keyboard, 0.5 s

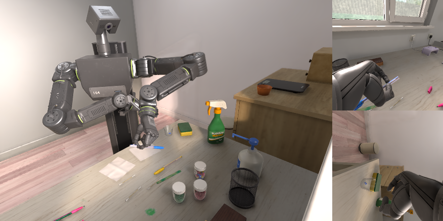R -75 419 823, 63 69 -35, 56 -9 82, 8, tips 14 25 90, 15 54 92, 6 37 62, -8 34 56, -18 33 50. L -116 364 501, -51 76 -39, -64 -3 77, 0, tips 14 -31 90, 16 -45 92, 5 -37 53, -8 -36 47, -19 -35 42. Camera 537, -2 42 91, 100 5 0

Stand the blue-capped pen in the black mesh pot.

R> a79 r19 s35 L> d83 r46 s49 k1 q20 j4
